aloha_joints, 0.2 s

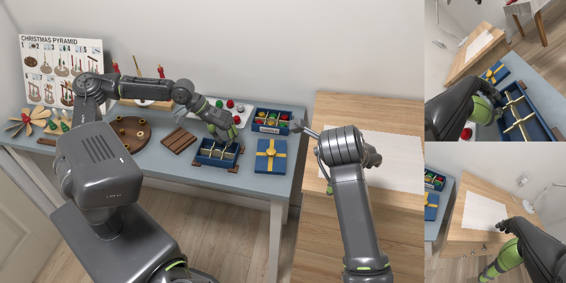R joints 115 58 -74 100 -95 97 -139, 474 -290 228, 0 0 -100, 100 0 0, 96, tips 15 -12 123, 21 106 124, 4 106 125, -13 107 122, -28 104 102. L joints 120 50 -114 107 116 -43 -13, 474 116 64, 5 -7 -100, -48 87 -9, 13, tips 15 -33 124, 24 -60 125, 6 -61 125, -10 -40 65, -21 -39 59. Torso joints 233. Base. Camera -12 -449 848, 42 55 -72, 71 -69 -11
[2.096, 0.867, -1.992, 1.871, 2.025, -0.744, -0.224, 0.13, 0.015, -0.033, 0.124, 0.024, -0.060, 0.125, 0.006, -0.061, 0.125, -0.010, -0.040, 0.065, -0.021, -0.039, 0.059, 2.015, 1.016, -1.287, 1.743, -1.656, 1.698, -2.433, 1.00, 0.015, -0.012, 0.123, 0.021, 0.106, 0.124, 0.004, 0.106, 0.125, -0.013, 0.107, 0.122, -0.028, 0.104, 0.102, 0.233, 0.000, 0.000, 0.000]

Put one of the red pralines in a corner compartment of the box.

[2.106, 0.864, -1.992, 1.866, 2.038, -0.754, -0.227, 0.13, 0.015, -0.033, 0.124, 0.024, -0.060, 0.125, 0.006, -0.061, 0.125, -0.010, -0.040, 0.066, -0.021, -0.039, 0.060, 2.016, 1.014, -1.288, 1.740, -1.656, 1.699, -2.434, 1.00, 0.015, -0.012, 0.123, 0.021, 0.106, 0.124, 0.004, 0.106, 0.125, -0.013, 0.107, 0.122, -0.028, 0.104, 0.102, 0.232, 0.000, 0.000, 0.000]
